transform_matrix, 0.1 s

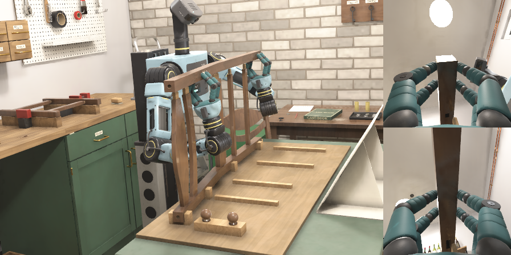R 342 -462 406, -23 -4 97, -97 -12 -23, 26, tips 18 -22 129, 19 21 129, -19 21 130, -19 -22 130. L 326 131 406, -22 0 97, -97 1 -22, 26, tips 19 20 130, 19 -22 131, -19 -22 131, -19 20 130. Base. Camera 1023 -1887 599, -44 87 -22, 90 44 -7
right matrix: -0.122 -0.967 -0.225 0.342 0.993 -0.116 -0.036 -0.462 0.009 -0.228 0.974 0.406; gripper: 0.026; thumb: 0.018 -0.022 0.129; index: 0.019 0.021 0.129; middle: -0.019 0.021 0.130; ring: -0.019 -0.022 0.130
left matrix: 0.007 -0.975 -0.222 0.326 1.000 0.008 -0.003 0.131 0.004 -0.222 0.975 0.406; gripper: 0.026; thumb: 0.019 0.020 0.130; index: 0.019 -0.022 0.131; middle: -0.019 -0.022 0.131; ring: -0.019 0.020 0.130
base: 0.000 0.000 0.000

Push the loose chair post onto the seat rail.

right matrix: -0.122 -0.949 -0.290 0.330 0.993 -0.117 -0.033 -0.461 -0.003 -0.292 0.957 0.410; gripper: 0.011; thumb: 0.019 0.006 0.116; index: 0.019 -0.020 0.103; middle: -0.019 -0.020 0.104; ring: -0.019 0.020 0.104
left matrix: 0.000 -0.956 -0.294 0.312 1.000 0.000 0.000 0.131 0.000 -0.294 0.956 0.408; gripper: 0.011; thumb: 0.018 -0.009 0.116; index: 0.019 0.024 0.100; middle: -0.019 0.024 0.099; ring: -0.019 -0.022 0.102
